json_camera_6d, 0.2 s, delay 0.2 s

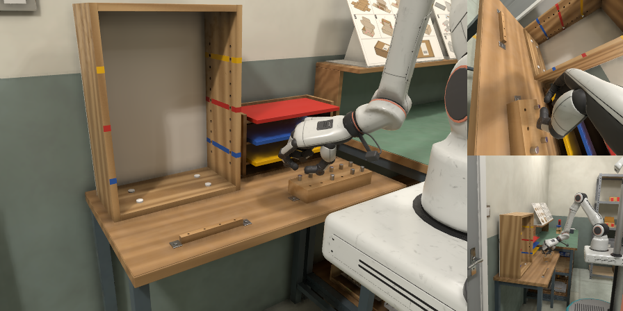R 185 41 1083, -16 67 73, -96 -28 5, 4, tips 24 48 155, 25 85 156, 9 62 106, -14 57 94, -30 55 85. Base. Camera 480, 0 -94 -35
{"arm": {"position": [0.185, 0.041, 1.083], "rotation": [-0.232, 0.692, -0.683, -0.960, -0.275, 0.047], "gripper": 0.004, "thumb": [0.024, 0.048, 0.155], "index": [0.025, 0.085, 0.156], "middle": [0.009, 0.062, 0.106], "ring": [-0.014, 0.057, 0.094], "little": [-0.030, 0.055, 0.085]}, "base": [0.000, 0.000, 0.000]}

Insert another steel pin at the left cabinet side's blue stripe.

{"arm": {"position": [0.184, 0.047, 1.085], "rotation": [-0.230, 0.693, -0.683, -0.962, -0.268, 0.052], "gripper": 0.004, "thumb": [0.024, 0.048, 0.155], "index": [0.026, 0.085, 0.156], "middle": [0.009, 0.062, 0.106], "ring": [-0.014, 0.057, 0.093], "little": [-0.030, 0.055, 0.084]}, "base": [0.000, 0.000, 0.000]}
